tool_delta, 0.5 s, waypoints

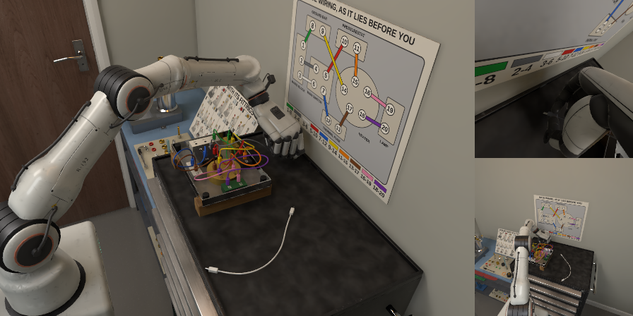R 145 727 964, 3 100 -3, 76 -4 -65, 0, tips 24 53 154, 26 80 156, 9 61 96, -14 57 86, -30 57 78. Base. Camera 740, 0 60 80, 100 0 0

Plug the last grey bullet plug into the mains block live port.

R500501476t501505498i501495497m500501494r499502494l499502495 B500500500
